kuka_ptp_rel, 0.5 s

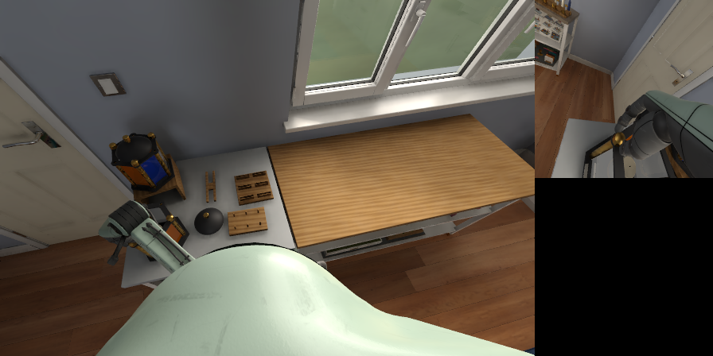R joints -43 10 110 12 -85 -17, 431 406 930, 0 0 -100, 46 89 0, 2, tips 6 41 149, 32 70 150, 8 53 84, -13 50 75. Torso joints 698. Base. Camera 101 -13 1667, 56 -10 -82, -18 -98 0

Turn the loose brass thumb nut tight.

PTP_REL {A1 -0.07, A2 -0.04, A3 0.08, A4 -0.06, A5 -0.01, A6 0.05}
GRIP(0.0)
SET_thumb({thumb_x 6.2, thumb_y -1.4, thumb_z -1.3})
SET_index({index_x -6.7, index_y 1.8, index_z 0.7})
